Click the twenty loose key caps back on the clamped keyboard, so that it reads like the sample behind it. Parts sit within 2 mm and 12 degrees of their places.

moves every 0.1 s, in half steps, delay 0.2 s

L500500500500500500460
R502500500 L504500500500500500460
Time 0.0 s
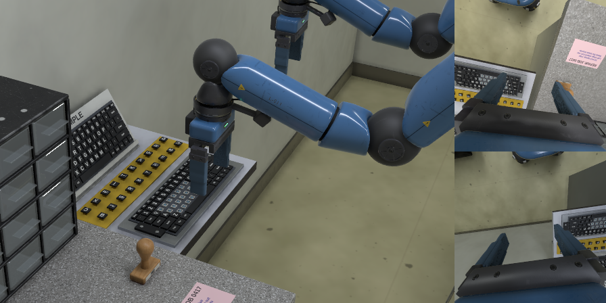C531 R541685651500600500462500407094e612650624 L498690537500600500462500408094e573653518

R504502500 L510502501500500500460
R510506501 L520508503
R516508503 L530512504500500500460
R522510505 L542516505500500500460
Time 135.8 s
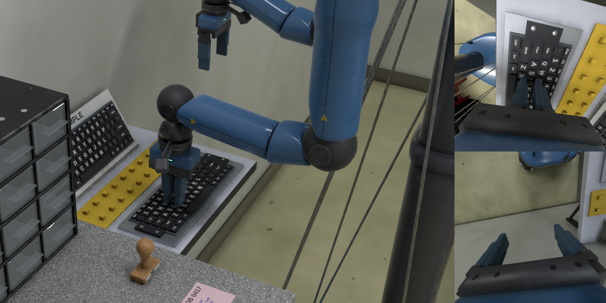C531 R497703694500600500458500409094e564664654 L480731575500600500409500542016e551669538

L498506500500500500509
hold
hold
hold
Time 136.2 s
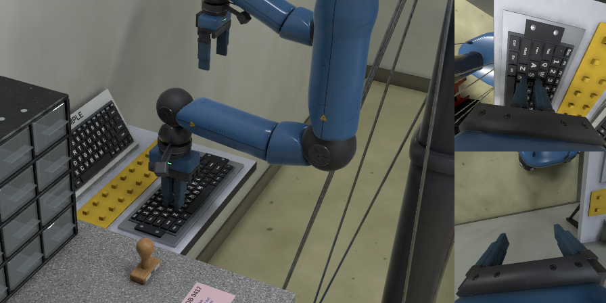C531 R497703694500600500458500409094e564664654 L480733575500600500409500542016e550669538

hold
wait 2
L504496498
L508490495
L514492493
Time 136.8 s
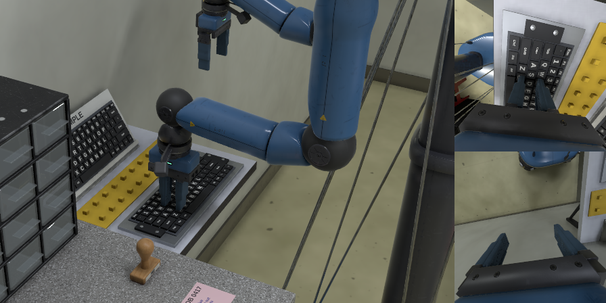C531 R497703694500600500458500409094e564664654 L480733575500600500409500541025e550669538

L519500491
L516508495
L506512500
L500508500
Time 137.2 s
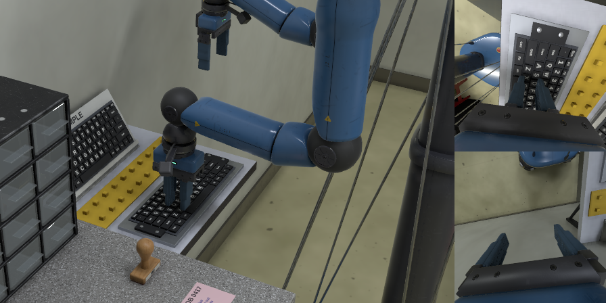C531 R497703694500600500458500409094e564664654 L483732574500600500409500541025e553669537

hold
hold
L500496500
L500486500500498500540
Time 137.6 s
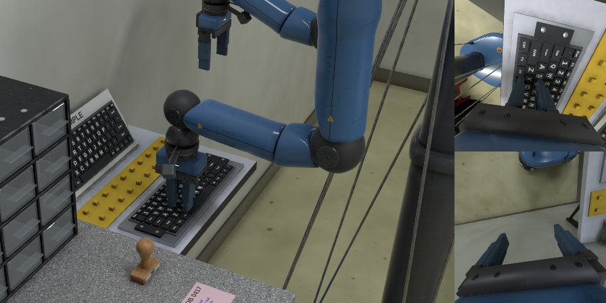C531 R497703694500600500458500409094e564664654 L483733574500600500409500541025e554669536

L496472504500484500540
L495464510500468500540
L493466514500452500540
L491470517500440500540
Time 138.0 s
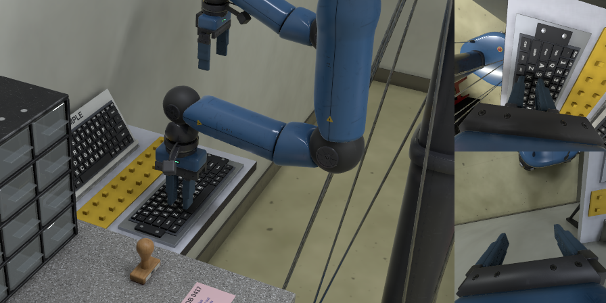C531 R497703694500600500458500409094e564664654 L483730574500600500407500537030e553669537

L487472521500430500535
L486472525500424500500
L486474525500420500500
L487476523502418500500
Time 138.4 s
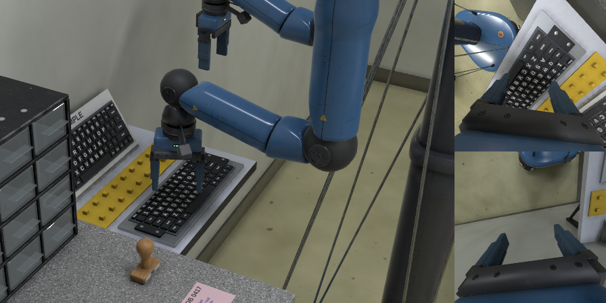C531 R497703694500600500458500409094e564664654 L481723578500600500400500493088e550669538

L487478523502420500500
L489480523500426500500
L489484519500436500500
L491488515500448500500
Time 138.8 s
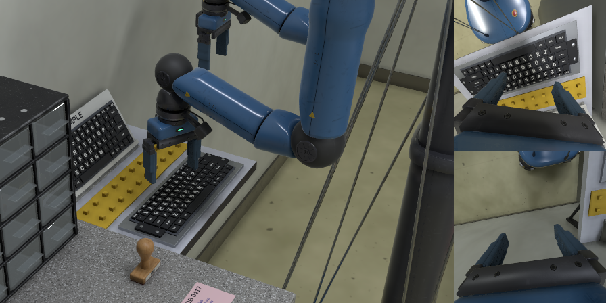C531 R497703694500600500458500409094e564664654 L478717583500600500423500436094e545669541

L495492510500464500500
L498494506500478500500
hold
L500498500502498500500
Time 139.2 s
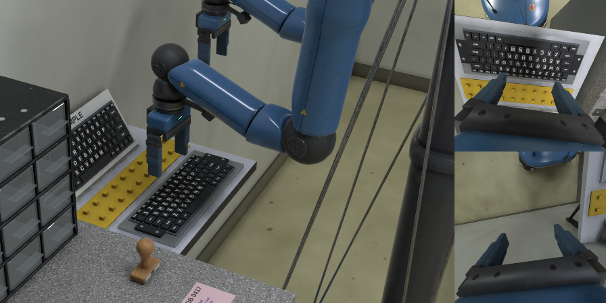C531 R497703694500600500458500409094e564664654 L476715587499600500454499411094e542669543

L500500500
L500500500500500500500
hold
hold
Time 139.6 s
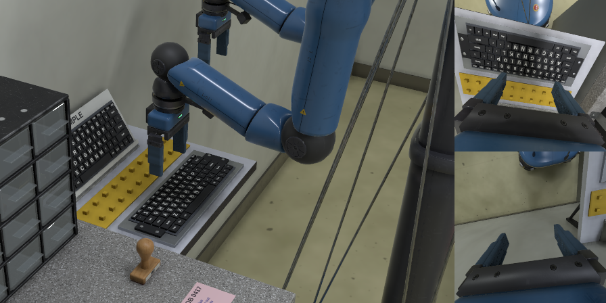C531 R497703694500600500458500409094e564664654 L476714587500600500458500409094e541669543

L500500500
hold
hold
hold
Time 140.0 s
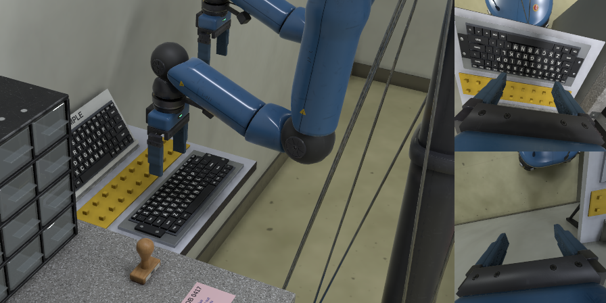C531 R497703694500600500458500409094e564664654 L476714587500600500458500409094e541669543

hold
hold
hold
hold
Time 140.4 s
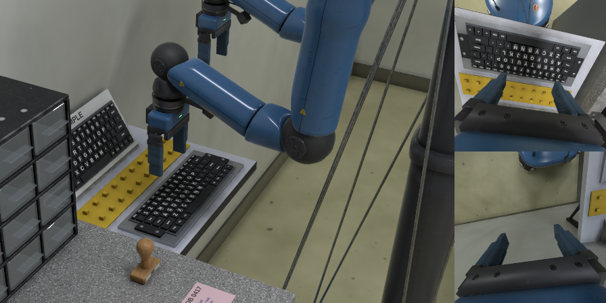C531 R497703694500600500458500409094e564664654 L476714587500600500458500409094e541669543

done
